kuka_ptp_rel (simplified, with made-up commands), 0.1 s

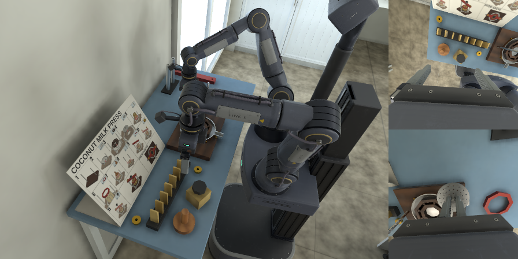R joints 2 31 14 95 -31 63 34, 482 -184 133, -1 0 -100, -14 -99 0, 11. L joints 1 1 1 87 -20 92 0, 379 320 330, 0 0 -100, 0 -100 0, 110. Torso joints 476. Base. Camera 303 865 1005, 9 -69 -72, -98 -19 7

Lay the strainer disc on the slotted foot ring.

R: PTP_REL {A1 -2.94, A2 0.24, A3 0.15, A4 2.43, A5 -0.22, A6 -1.38, A7 4.16}
R: GRIP(0.3)
